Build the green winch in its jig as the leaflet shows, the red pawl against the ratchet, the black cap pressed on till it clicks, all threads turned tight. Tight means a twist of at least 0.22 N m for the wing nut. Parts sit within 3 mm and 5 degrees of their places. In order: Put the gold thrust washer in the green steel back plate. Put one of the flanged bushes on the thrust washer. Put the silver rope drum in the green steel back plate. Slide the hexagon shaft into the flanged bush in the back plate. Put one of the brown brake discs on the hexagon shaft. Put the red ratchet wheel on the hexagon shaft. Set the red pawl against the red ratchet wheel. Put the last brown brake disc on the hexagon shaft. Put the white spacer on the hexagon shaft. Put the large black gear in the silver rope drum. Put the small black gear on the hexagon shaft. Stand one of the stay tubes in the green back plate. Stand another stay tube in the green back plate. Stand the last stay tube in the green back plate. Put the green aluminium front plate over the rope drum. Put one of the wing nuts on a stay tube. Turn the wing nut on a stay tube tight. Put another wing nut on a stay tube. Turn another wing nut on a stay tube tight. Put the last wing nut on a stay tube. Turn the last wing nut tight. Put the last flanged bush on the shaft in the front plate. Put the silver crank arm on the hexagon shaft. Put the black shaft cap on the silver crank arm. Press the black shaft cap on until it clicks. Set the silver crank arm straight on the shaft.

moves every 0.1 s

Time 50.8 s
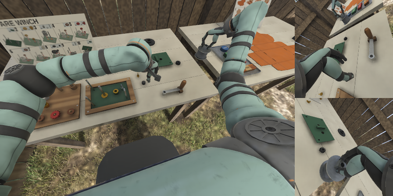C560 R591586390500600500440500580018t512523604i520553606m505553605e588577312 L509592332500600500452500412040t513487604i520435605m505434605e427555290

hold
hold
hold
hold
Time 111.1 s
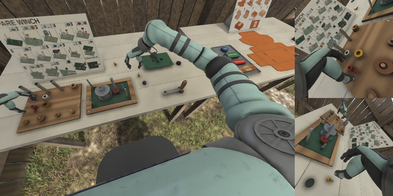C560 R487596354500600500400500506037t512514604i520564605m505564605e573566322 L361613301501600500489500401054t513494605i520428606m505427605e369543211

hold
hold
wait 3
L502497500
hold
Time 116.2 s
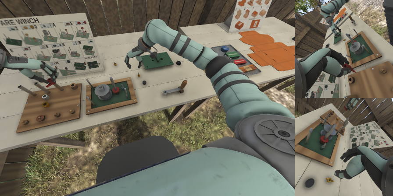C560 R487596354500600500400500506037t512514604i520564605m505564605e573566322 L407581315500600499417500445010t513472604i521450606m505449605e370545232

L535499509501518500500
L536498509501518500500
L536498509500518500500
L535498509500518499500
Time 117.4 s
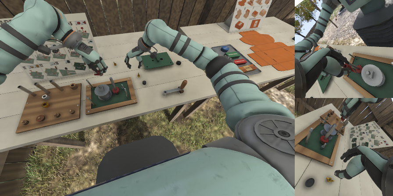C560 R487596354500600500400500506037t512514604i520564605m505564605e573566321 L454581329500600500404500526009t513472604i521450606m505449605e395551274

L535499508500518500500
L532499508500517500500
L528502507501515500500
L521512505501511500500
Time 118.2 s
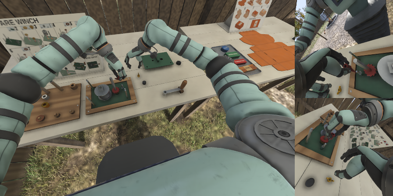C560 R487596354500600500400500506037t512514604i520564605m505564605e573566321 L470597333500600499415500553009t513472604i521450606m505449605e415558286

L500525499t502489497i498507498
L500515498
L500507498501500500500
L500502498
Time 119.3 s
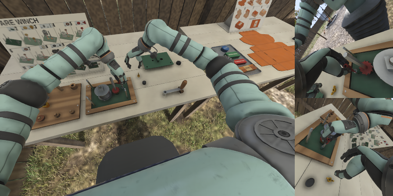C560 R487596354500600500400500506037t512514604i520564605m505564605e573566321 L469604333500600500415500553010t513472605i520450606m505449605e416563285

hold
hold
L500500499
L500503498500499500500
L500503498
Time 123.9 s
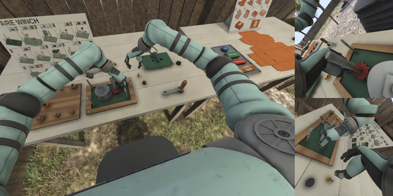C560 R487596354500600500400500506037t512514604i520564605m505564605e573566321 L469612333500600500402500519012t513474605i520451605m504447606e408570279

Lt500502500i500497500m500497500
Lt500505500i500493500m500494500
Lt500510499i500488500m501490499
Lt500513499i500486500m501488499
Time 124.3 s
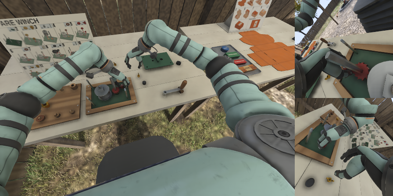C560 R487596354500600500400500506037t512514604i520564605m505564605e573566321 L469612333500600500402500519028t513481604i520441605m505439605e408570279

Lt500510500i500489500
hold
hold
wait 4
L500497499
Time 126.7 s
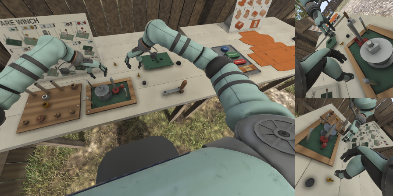C560 R487596354500600500400500506037t512514604i520564605m505564605e573566321 L437605345500600499410500457044t513489605i520433605m505432605e392565268

L470498497501481500500
L470498494500482500500
L471499492500482500500
L472499490500481500500
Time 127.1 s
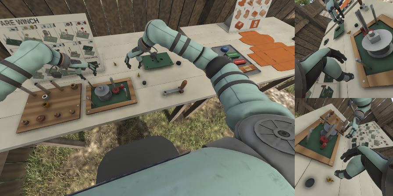C560 R487596354500600500400500506037t512514604i520564605m505564605e573566321 L423605343500600500426500433044t513489605i520433605m505432605e384564259

L472498487500481500500e483490477
L473498484500482500500e484489476
L474498482500482500500
L474499480500481500500
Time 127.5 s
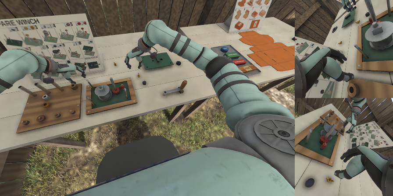C560 R487596354500600500400500506037t512514604i520564605m505564605e573566321 L411605337501600500448501415044t513489605i520433605m505432605e376559248

L474499477499481500500
L475498475499482500500
L475498472500482501500
L476499470500481501500
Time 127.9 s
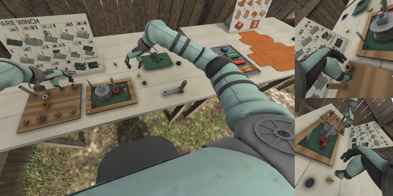C560 R487596354500600500400500506037t512514604i520564605m505564605e573566322 L399606326500600500474500403044t513489605i520433605m505432605e371554234

L477499467500481500500
L478498465500482500500
L478498462499482500500
L478498460499481500500
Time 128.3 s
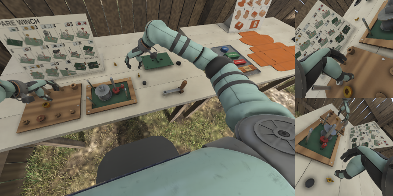C560 R487596354500600500400500506037t512514604i520564605m505564605e573566322 L389606311500600500503500400044t513489605i520433605m505432605e368544218

L479499458500481500500
L481499458500482500500
L484500462499485500500
L487502468499488500500
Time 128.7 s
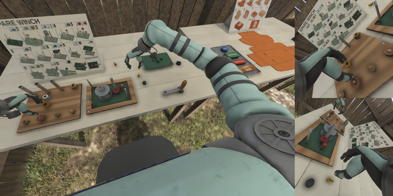C560 R487596354500600500400500506037t512514604i520564605m505564605e573566322 L380606293500600501529501404044t513489605i520433605m505432605e371531205

L492509478499492500500
L496516488500495500500
L499515495500498500500
L501509498
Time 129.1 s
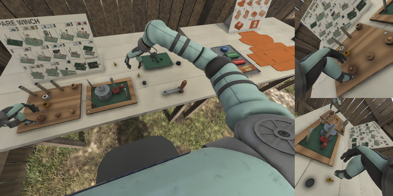C560 R487596355500600500400500506037t512514604i520564605m505564605e573566322 L377612287500600500537500407044t513489605i520433605m505432605e372529203

L501503499
hold
hold
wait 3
L502498500
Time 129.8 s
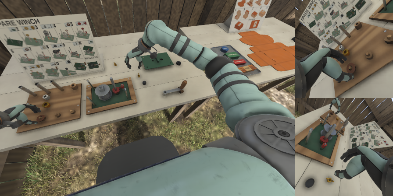C560 R487596354500600500400500506037t512514604i520564605m505564605e573566322 L377613287500600500537500407044t513489605i520433605m505432605e372530203

hold
hold
hold
L502505499
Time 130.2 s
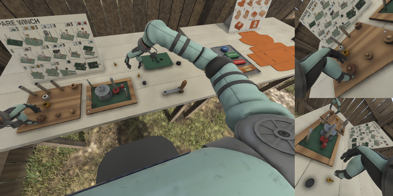C560 R487596354500600500400500506037t512514604i520564605m505564605e573566322 L378613287500600500537500407044t513489605i520433605m505432605e371530203

L502510499
L501510499
L501507499
L501503499
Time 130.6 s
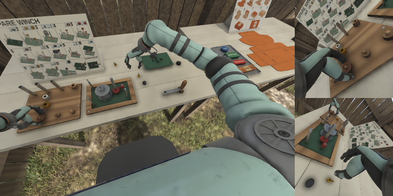C560 R487596354500600500400500506037t512514604i520564605m505564605e573566322 L378618287500600500537500407044t513489605i520433605m505432605e371534204

L501500499
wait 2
Lt500495500i500503500m500502500
Lt500493500i500505500m500504500
Lm500504500
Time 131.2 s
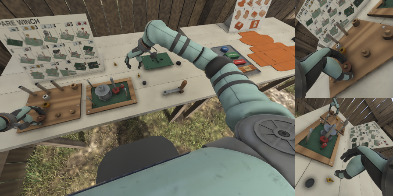C560 R487596354500600500400500506037t512514604i520564605m505564605e573566322 L378618287500600500537500407038t513485605i520435605m505434605e371534204

Lt500495500i500505500m500504500
Lt500496500i500505501m500504501
Lt500496500i500504501m500504501
Lt500501500i499499500m500505500
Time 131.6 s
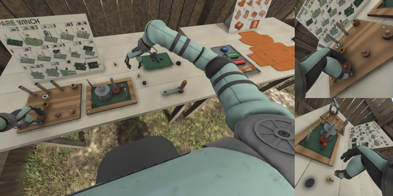C560 R487596354500600500400500506037t512514604i520564605m505564605e573566322 L378618287500600500537500407030t513481605i521440606m505438606e371534204

Lt500497499i499503499m500501499
Lt501492499i499505499m500502499
Lt501490498
Lm500503499
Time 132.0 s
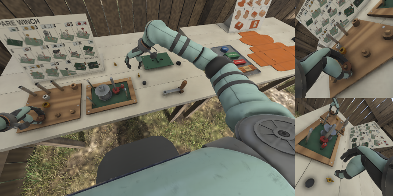C560 R487596354500600500400500506037t512514604i520564605m505564605e573566322 L378618287500600500537500407028t513481605i520440606m505439605e371534204

Li500506499m500504499
hold
Lt500491498
hold
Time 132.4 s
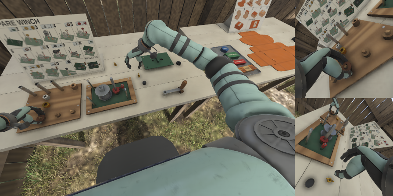C560 R487596354500600500400500506037t512514604i520564605m505564605e573566322 L378618287500600500537500407028t513481605i521441606m505439605e371534204

L501498499
L501494499t501490498
L501489499
L503477500
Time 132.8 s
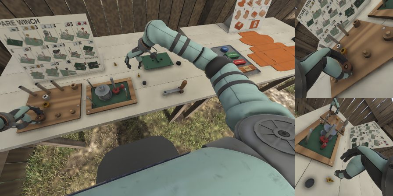C560 R487596354500600500400500506037t512514604i520564605m505564605e573566322 L378616287500600500537500407028t512480604i521441606m505439605e371532204

L506466501i498506499m500505499
L513460505
L521458510500499500500
L530459513t502488497i499507498
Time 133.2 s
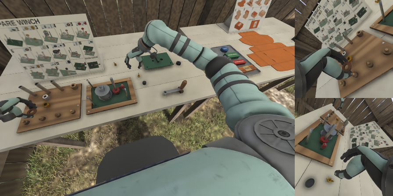C560 R487596354500600500400500506037t512514604i520564605m505564605e573566322 L383600290500600500537500407028t512481604i520441606m505439605e373525203

L535463516500499500500
L538467518500498500500
L541471519
L544480520500499500500e492532547
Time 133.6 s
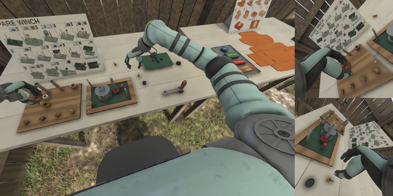C560 R487596355500600500400500506037t512514604i520564605m505564605e573566322 L399586298500600500539500408027t513480604i520441605m505439605e370533212

L546488521500498500500e498529558
L547494523500498500500
L548498523500498501500
L548499522500498501500
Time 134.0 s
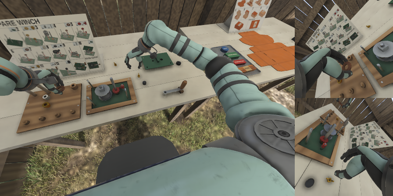C560 R487597354500600500400500506037t512514604i520564605m505564605e573566322 L420583308500600500542500409027t513480604i520441605m505439605e372544239

L548498521501498500500
L548498521
L548498522500498500500
L547499522500498500500
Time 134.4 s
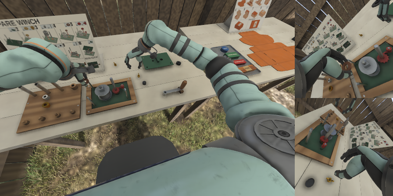C560 R487596354500600500400500506037t512514604i520564605m505564605e573566322 L440583318499600500545500411027t513480604i520441605m505439605e384544264

L545499521501498499500e539499541
L540498517t500489498e534501532
L533498514500499500500e530500525
L522498509500499500500
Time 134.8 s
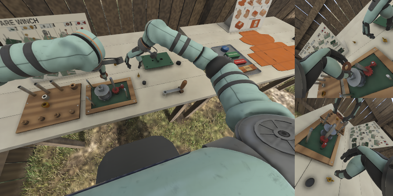C560 R487596354500600500400500506037t512514604i520564605m505564605e573566321 L458583326499600499547500412028t513481604i520441605m505439605e399542278

L512500504
L505504501501500499500
L501508499
L499509499
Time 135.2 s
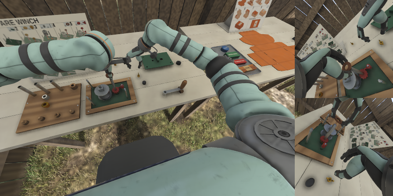C560 R487596354500600500400500506037t512514604i520564605m505564605e573566321 L462585328500600500547500412028t512481605i520441605m505439605e403544281

L499507499
L500503499
hold
hold
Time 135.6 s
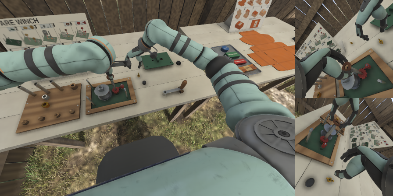C560 R487596354500600500400500506037t512514604i520564605m505564605e573566321 L461587328500600500547500412028t512481605i520441605m505439605e402546281

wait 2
L499499498
hold
L499498498
hold
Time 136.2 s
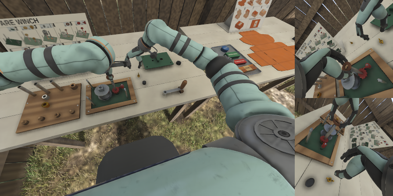C560 R487596354500600500400500506037t512514604i520564605m505564605e573566321 L461587328500600500547500412028t512481605i520441605m505439605e402546280

Lt502488497m500505498
hold
L500500499
L501502499
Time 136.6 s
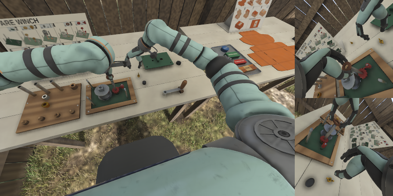C560 R487596354500600500400500506037t512514604i520564605m505564605e573566321 L461587328500600500547500412027t513481604i520441605m505440605e402546280

L501503499
L500503499
L500503499
L500503499
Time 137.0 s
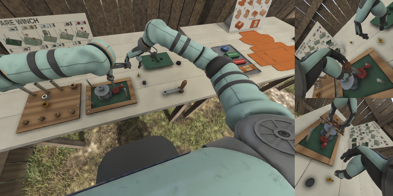C560 R487596354500600500400500506037t512514604i520564605m505564605e573566321 L461589328500600500547500412027t513481604i520441605m505440605e402547280

L500503499
hold
hold
hold
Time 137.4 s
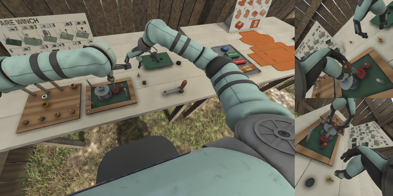C560 R487596354500600500400500506037t512514604i520564605m505564605e573566321 L461591328500600500547500412027t513481604i520441605m505440605e402548280

L501509499498500504500t501491498i499506499m500504499
L501520499496500508500t501492498i500505499m500503499
L501521500494500511500t500493499i500504499e518507510
L502517500493500513500t500494499m500502499e521503511
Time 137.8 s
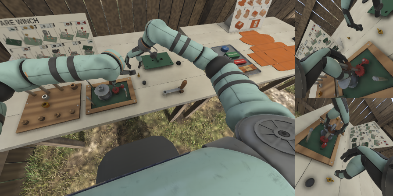C560 R487596354500600500400500506037t512514604i520564605m505564605e573566321 L461599328487599493547500412028t513481604i521441605m505440605e407550283

L503515500492500515500e526499513
L503515500492500515500i499503500m500502500e527499512
L502516500493500513500t501494499e525503510
L501517499495500511500m500502500e521507507
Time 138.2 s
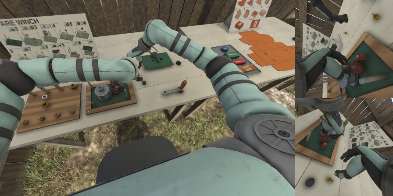C560 R487596354500600500400500506037t512514604i520564605m505564605e573566321 L461606328466592481548500412029t513481604i520441606m505439605e418549288

L500518499497500507500t501495499e513513503
L500517499
L499510498
L499503498
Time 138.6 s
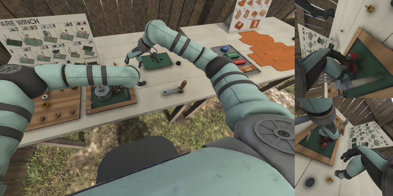C560 R487596354500600500400500506037t512514604i520564605m505564605e573566321 L461612328463590480548500412029t513481604i520441606m505439605e422554289

hold
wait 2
Lt500498500i500502500m500501500
Lt500501500i500501500m500501500
Li500499500m500499500
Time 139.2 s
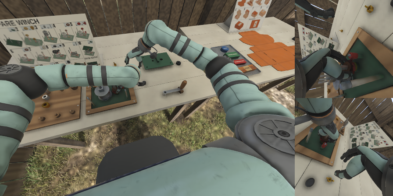C560 R487596354500600500400500506037t512514604i520564605m505564605e573566321 L461613328463591480548500412030t513483605i520440606m505439605e422554289

Lt500501500i500498500m500498500
Lt500502500i500497500m500497500
Lt500503500i500497500m500497500
Lt500505500i500493500m500495500
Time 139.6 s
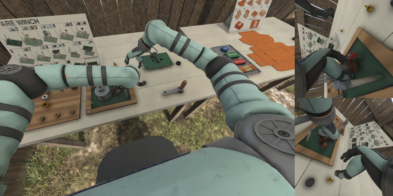C560 R487596354500600500400500506037t512514604i520564605m505564605e573566321 L461613328463591480548500412036t513485605i520437606m506436606e422554289

Li500495500
Lt500503500
L500498499
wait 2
L500488498
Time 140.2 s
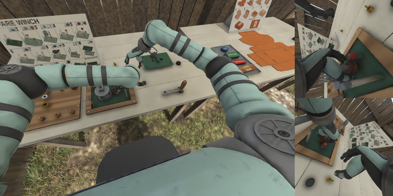C560 R487596354500600500400500506037t512514604i520564605m505564605e573566321 L461613328463591480548500412043t513488605i520433606m506432606e422554289

L499470498501500498500
L499455498503500494500
L498447497506500489500e477474492
L497448497508500486500e474481489
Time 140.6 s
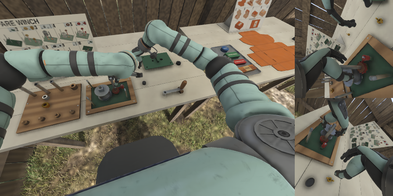C560 R487596354500600500400500506037t512514604i520564605m505564605e573566321 L461596328471595485547500412043t513488605i520433606m506432606e416542288

L497456498507500487500e477485489
L497470498504500491500e485492492
L496486498502501496500
L492496498501504499500
